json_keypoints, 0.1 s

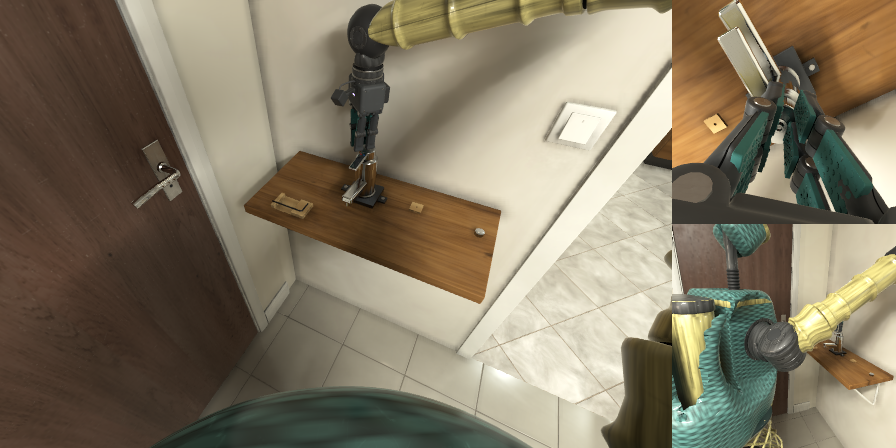R 782 -117 178, 0 0 -100, 97 24 0, 12. Base. Head -4 47. Camera 130 -6 586, 68 -5 -73, -7 -100 0
{"arm": {"points": [782.0, -116.7, 297.9, 766.1, -120.6, 177.9, 797.6, -112.7, 177.9]}, "base": [0.0, 0.0, 0.000], "head": [-0.071, 0.819]}

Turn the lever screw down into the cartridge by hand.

{"arm": {"points": [777.0, -120.5, 296.6, 763.4, -131.1, 176.7, 788.2, -110.1, 176.5]}, "head": [-0.072, 0.818]}
